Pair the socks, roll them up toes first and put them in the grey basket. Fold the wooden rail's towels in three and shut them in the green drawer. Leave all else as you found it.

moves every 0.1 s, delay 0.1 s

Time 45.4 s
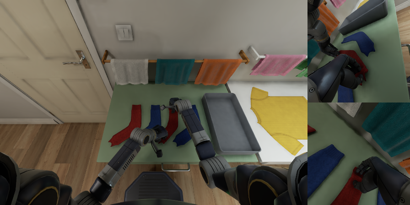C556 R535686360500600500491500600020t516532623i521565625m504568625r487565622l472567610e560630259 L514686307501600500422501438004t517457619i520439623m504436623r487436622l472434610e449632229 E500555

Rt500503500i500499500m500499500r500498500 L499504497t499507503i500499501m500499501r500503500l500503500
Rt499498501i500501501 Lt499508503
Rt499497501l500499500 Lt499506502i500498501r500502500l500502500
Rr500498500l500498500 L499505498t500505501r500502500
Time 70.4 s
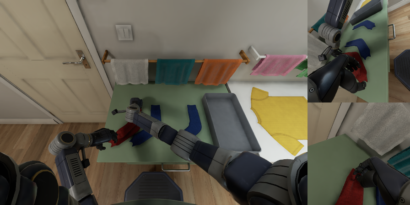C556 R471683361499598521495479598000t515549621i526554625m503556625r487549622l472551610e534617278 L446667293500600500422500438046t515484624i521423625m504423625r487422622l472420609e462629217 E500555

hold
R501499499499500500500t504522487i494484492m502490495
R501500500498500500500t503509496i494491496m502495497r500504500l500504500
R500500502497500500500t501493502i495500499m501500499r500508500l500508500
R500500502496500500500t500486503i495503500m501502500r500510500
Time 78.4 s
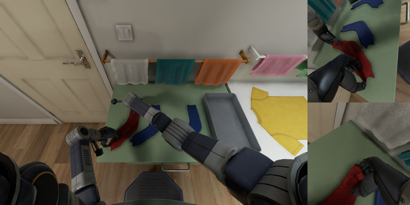C556 R471684357500599486499514599063t515508624i521586625m504586625r487586622l473585610e526608285 L441684301488599488431483429046t515484624i521423625m504423625r487422622l472420609e458631222 E500555

R501487498501500500500 L500490499501501499500
R501479499503500500500 L500484499502501498500
R502474499504499500500t500501500i500499500m500499500r500499500l500503499 L501480498503501497500t500499500i500501500
R503477498503499500500t500503500i500498500r500494500l500497499 L503482498503502496500
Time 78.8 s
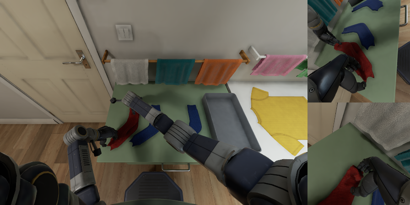C556 R471679357500599488499512599063t515508624i521586625m504586626r487586622l473585610e529610283 L441680301489599489431485430046t515484624i520422626m504423625r487422622l472420609e459631222 E500555

R506486499503499500500t501509500i500496500m500498500r500496500l500498499 L506487499503502496500i501501499m500501500r500501500
R514493500504499500500t500502500i500499500r500497500 L514492501503502497500t500497500i500503500l500502500
R523496500503499500500t501512499i500494500m500495499r500497500l499499499 L525495501502503497500t500499500i500501500l500499500
R530497500503499501500t500502500i500496500m500496500 L534495501502503497500t500497500i500501500r500502500l500502500
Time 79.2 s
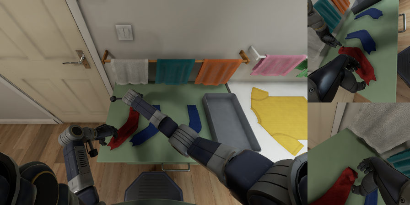C556 R476672358500600494497506600055t515513624i521583625m504584626r487582622l473583609e536616280 L446674301495600495427493432043t515482624i521425625m504424625r487423622l472421609e459630220 E500555

R534497501503499501500t499500500i500499500m500498500r500497500l500498500 L540496501503503497500t500493499i500504499m500503500r500502500l500503500
R535498501503499500500t500507499i500495500m500497500r500497500l500497500 L540497501503502498500t500498500i500502500m500501500r500502500
R532499501503499500500t500502500m500496500r500497500l500497500 L536499501502502498500t500494499i500504500m500502500
R528504501502499500500m500495500r500497500l500497500 L532503503502502498500t500502500i500499500r500501500
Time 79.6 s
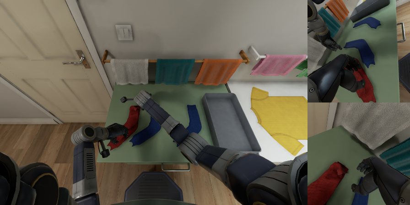C556 R490671359500600499496501600044t515520624i521578625m504580625r487578622l472579609e545623274 L462673303498600498425498434037t515478624i521427625m504425625r487425622l472423609e458629215 E500555

R525510501501499500500t500501500m500499500r500497500l500497500 L530508503501502499500i500499500r500501500l500501500
R523515501500499500500t500508499i500496499m500499499l500498500 L528512502500502499500m500501500
R521518501t500501500i500498500m500499500r500498500 L525515503500502499500
R518518501t500505500i500496500m500497500l500499500 L520514502
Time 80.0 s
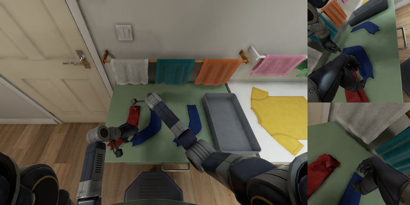C556 R499675360499600500494500600038t515522624i521574625m504577625r487575622l472576609e549625270 L474676304500600499423499437037t515479624i521427625m504426625r487426622l472424609e456629214 E500555

R513515500500499500500t500498500i500501500m500500501 L515512501501501500500
R508509499t500497500i500501500m500498500 L509507501
L503503500
hold
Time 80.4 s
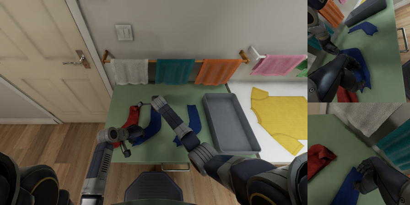C556 R505681360499600499493500600036t515522624i521573625m504575625r487574622l472575609e551626268 L480681305500600500422500438038t515480624i521427625m504427625r487426622l472424609e455629215 E500555

hold
L500499499
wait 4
R499500500 L500501499r500501500
R499502500t500504500i500498500m500499500r500499500l500499500 L500502499t500495500i500503500m500501500l500501500
